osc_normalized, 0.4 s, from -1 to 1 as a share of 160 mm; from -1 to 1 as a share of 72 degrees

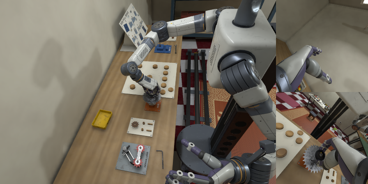R 421 42 126, -3 -1 -100, -100 -7 3, 37, tips 15 20 124, 24 73 125, 6 72 125, -10 40 61, -21 39 55. L 257 538 448, 95 -30 14, -24 -91 -34, 96, tips 15 12 123, 21 -106 124, 4 -106 125, -13 -107 122, -28 -104 102. Base. Camera 287 715 890, 21 -64 -74, -97 -21 -9

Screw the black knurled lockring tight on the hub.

[0.000, 0.000, 0.000, 0.004, 0.001, -0.662, 0.53, 0.000, 0.000, 0.000, 0.000, 0.000, 0.000, 0.000, 0.000, 0.000, 0.001, 0.002, -0.014, -0.004, 0.007, -0.015, 0.000, 0.000, 0.000, 0.000, 0.000, 0.000, -1.00, 0.000, 0.000, 0.000, 0.000, 0.000, 0.000, 0.000, 0.000, 0.000, 0.000, 0.000, 0.000, 0.000, 0.000, 0.000, 0.000, 0.000, 0.000]
